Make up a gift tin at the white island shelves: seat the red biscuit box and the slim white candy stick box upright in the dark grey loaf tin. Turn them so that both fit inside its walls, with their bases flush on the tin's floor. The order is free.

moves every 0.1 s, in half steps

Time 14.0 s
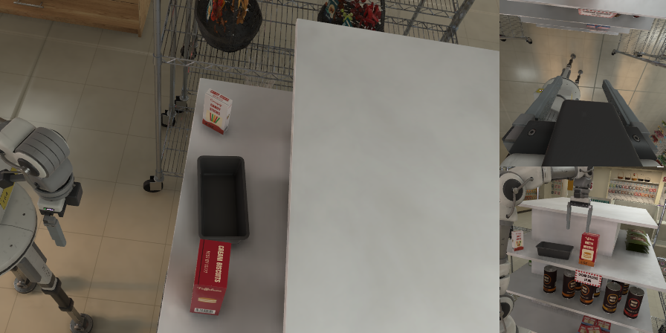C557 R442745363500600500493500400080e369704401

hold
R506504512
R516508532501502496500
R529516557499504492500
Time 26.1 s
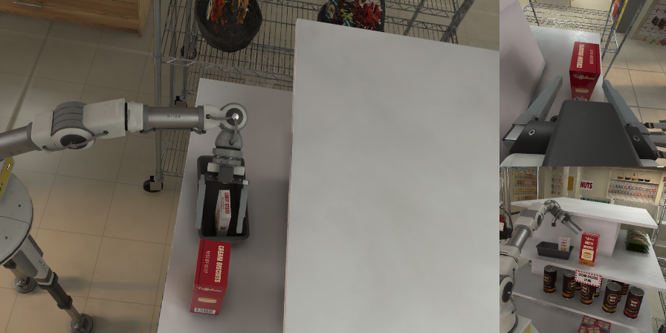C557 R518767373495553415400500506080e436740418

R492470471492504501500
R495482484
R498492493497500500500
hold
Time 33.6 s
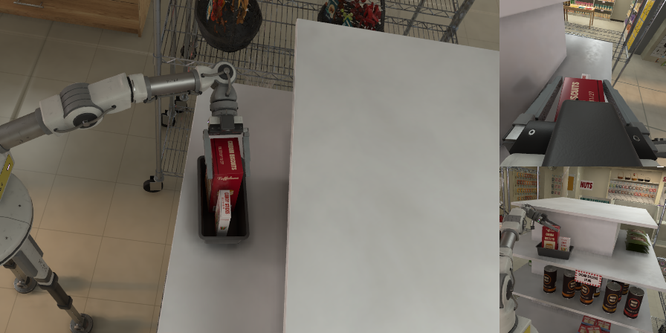C557 R524768409513536408401500486080e435749438

R492436481471500495500e491474498
R473448492478500496500
R446464502484500498500
R422478511490500497500
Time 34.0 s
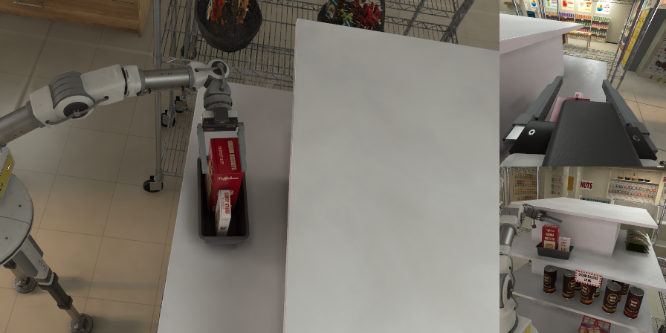C557 R518758407514519403401500485080e430737438

R411492515496502499500
R421500515
R440502512
R467502507
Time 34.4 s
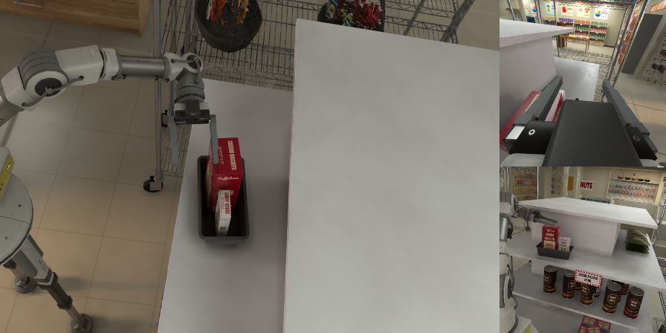C557 R502756410514517402401500485080e418722438

R488502503
R497502500
hold
hold
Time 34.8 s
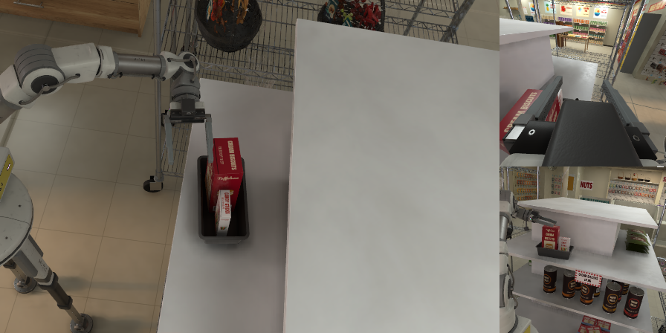C557 R500757410514517402401500486080e417721438

hold
hold
hold
hold
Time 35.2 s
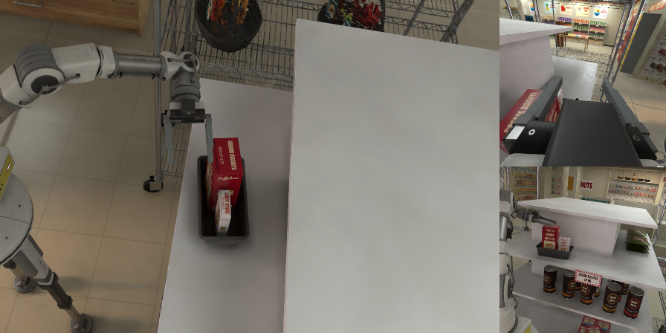C557 R500757410514517402401500486080e417721438

hold
hold
hold
hold
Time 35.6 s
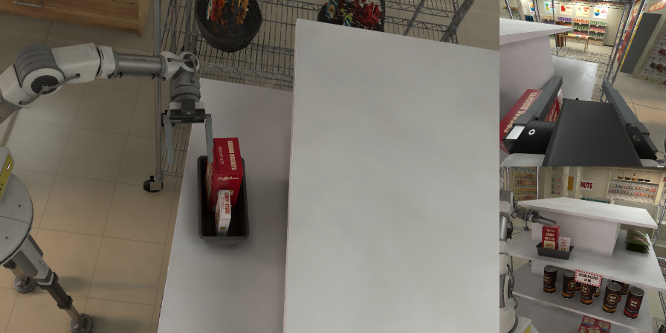C557 R500757410514517402401500486080e417721438

done
